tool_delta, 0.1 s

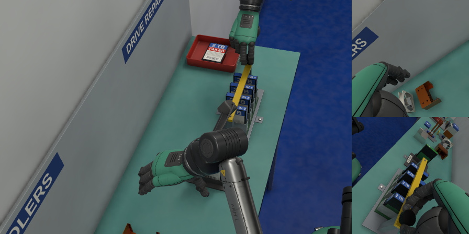R 134 897 978, 2 100 0, -33 1 -94, 20, tips 14 29 124, 24 63 125, 6 64 125, -10 41 58, -21 40 52. L -71 772 474, 0 100 0, 95 0 -32, 96, tips 15 12 123, 21 -106 124, 4 -106 125, -13 -107 122, -28 -104 102. Camera 1044, -7 76 65, 100 9 0

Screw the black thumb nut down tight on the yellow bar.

R500500501500500556485t503516495i499491497m500492497r500500500l500501499 L500500500500500500500
